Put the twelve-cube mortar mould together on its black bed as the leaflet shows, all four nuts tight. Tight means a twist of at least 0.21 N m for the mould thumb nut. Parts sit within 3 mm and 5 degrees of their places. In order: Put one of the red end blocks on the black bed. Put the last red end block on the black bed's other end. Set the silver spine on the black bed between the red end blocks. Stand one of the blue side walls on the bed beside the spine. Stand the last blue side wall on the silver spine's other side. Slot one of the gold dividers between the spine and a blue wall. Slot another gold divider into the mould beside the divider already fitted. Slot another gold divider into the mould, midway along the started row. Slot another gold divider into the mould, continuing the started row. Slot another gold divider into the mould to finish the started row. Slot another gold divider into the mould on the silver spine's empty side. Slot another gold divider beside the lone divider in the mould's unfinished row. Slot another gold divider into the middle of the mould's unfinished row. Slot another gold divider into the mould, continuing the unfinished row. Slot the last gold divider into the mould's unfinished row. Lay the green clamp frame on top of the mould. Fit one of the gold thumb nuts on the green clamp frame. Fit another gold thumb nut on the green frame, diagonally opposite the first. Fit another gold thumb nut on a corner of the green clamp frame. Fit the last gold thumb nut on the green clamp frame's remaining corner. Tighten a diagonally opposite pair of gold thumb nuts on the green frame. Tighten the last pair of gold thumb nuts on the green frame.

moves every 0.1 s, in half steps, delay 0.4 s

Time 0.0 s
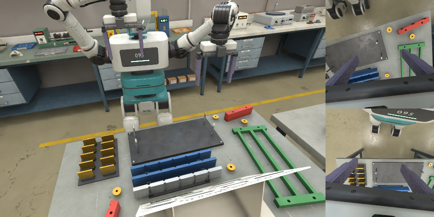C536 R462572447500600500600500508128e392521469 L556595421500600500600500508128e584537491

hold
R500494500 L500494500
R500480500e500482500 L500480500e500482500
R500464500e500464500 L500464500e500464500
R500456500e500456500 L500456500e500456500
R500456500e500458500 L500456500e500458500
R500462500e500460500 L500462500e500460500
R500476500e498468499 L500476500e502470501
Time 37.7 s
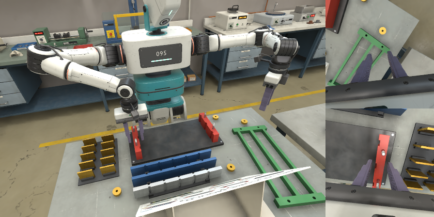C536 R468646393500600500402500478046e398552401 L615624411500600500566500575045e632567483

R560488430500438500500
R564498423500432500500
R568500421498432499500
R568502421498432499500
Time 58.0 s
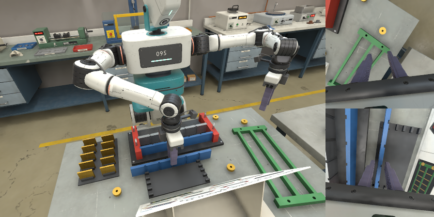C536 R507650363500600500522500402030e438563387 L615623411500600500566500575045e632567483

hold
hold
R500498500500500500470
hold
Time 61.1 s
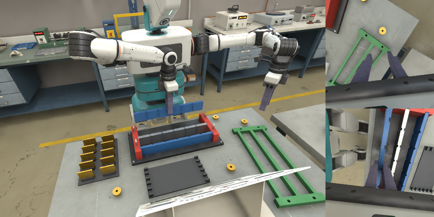C536 R508631418500600500522500402012e439541393 L615624411500600500566500575045e632567483

hold
hold
hold
R500498500
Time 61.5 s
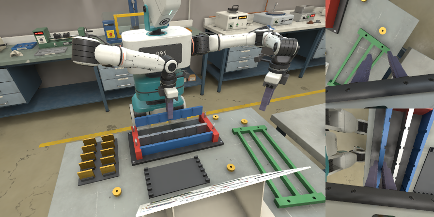C536 R508638418500600500522500402012e441545392 L615623411500600500566500575045e632567483

R498504499
R497508500498500499500
R499508502
R500506500
R500506500
R500506500
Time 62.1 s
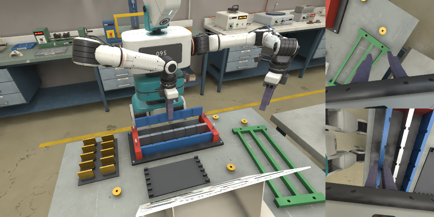C536 R508639418500600500522500402012e442546392 L615624411500600500566500575045e632567483

R500504500
hold
hold
hold
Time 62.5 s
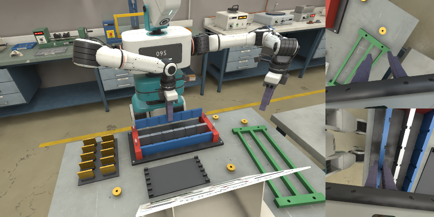C536 R507641418501600499522499402012e442547391 L615624411500600500566500575045e632567483

R500502500
R500508500
R500518500
R500528500
R499532502
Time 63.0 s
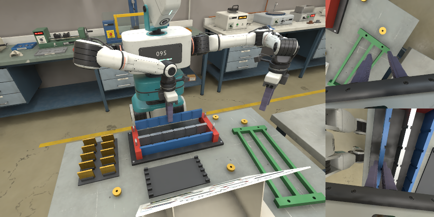C536 R507642418501600499522499402012e442547391 L615624411500600500566500575045e632567483

R499530502
R499520502
R500510500
R500504500
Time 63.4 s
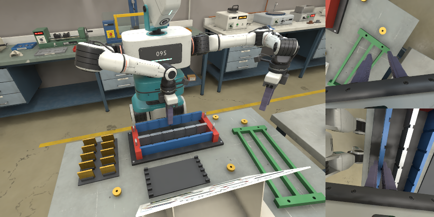C536 R507647418501600499522499402012e444550390 L615623411500600500566500575045e632567483

hold
R499496502500500500500
hold
R500500500500500500518
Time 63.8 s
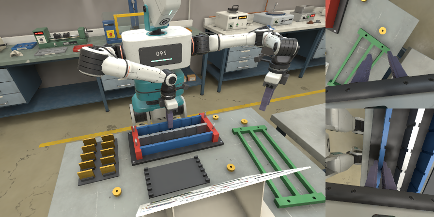C536 R507652418501600499522499402012e445553390 L615624411500600500566500575045e632567483

hold
hold
hold
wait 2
R500498500
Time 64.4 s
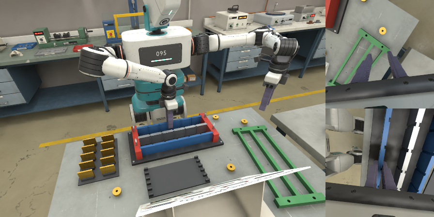C536 R507653418501600499522499402012e446553390 L615623411500600500566500575045e632567483

R500490500
R500478500
R499456502
R498438499e483462513
R488430489
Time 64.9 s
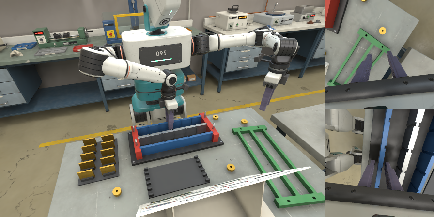C536 R507652418501600499522499402030e446553390 L615624411500600500566500575045e632567483

R475432477
R452448457
R434468441
R426484432
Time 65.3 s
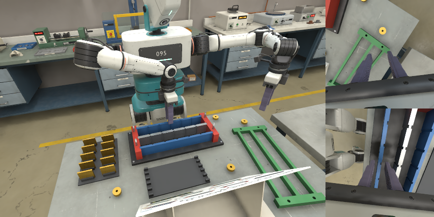C536 R507641418501600499522499402030e443548391 L615624411500600500566500575045e632567483

R422496427
R420502426500500503500e416514520
R421502429
R421500429
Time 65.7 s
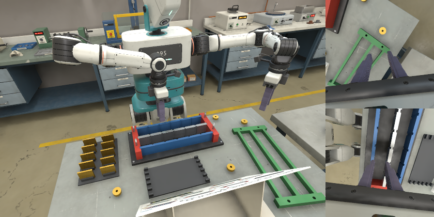C536 R495631407501600499522499402030e426544393 L615623411500600500566500575045e632567483

R422500427
R422502427
R421508429
R422520430e461518523
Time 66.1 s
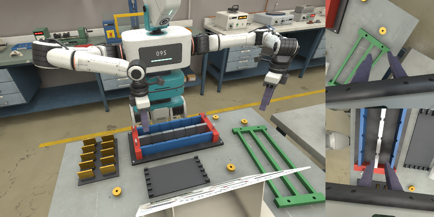C536 R478631391501600500522500402030e406548398 L615623411500600500566500575045e632567483

R425532430
R428542432
R434546438
R452536454
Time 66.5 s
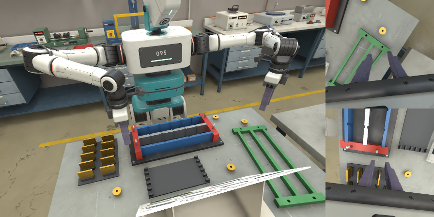C536 R460632375501600500522500402030e392554404 L615624411500600500566500575045e632567483

R469522472
R485510486
hold
hold
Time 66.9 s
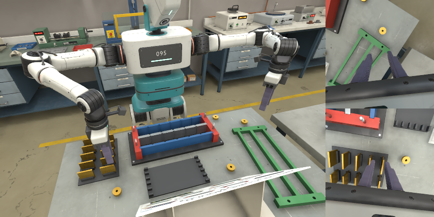C536 R445641361500600500522500402030e387559406 L615623411500600500566500575045e632567483

hold
hold
R501504498500500500493
R501510498
R500522500
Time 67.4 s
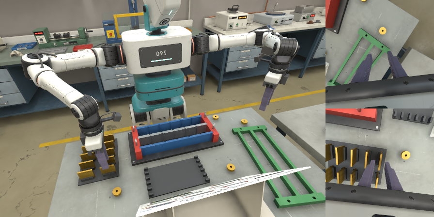C536 R442643358500600500522500402030e386561407 L615623411500600500566500575045e632567483

R500530500
R500532500
R502532501
R502524501
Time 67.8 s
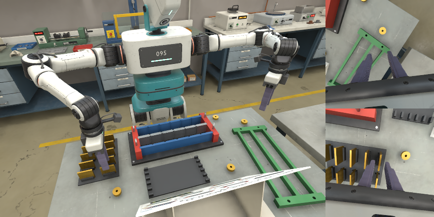C536 R442645358500600500522500402030e386561406 L615623411500600500566500575045e632567483

R500514500
hold
hold
R500500500
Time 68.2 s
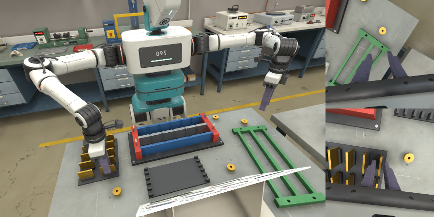C536 R442652358500600500522500402023e387564405 L615623411500600500566500575045e632567483

hold
R500500500502500501477
hold
hold
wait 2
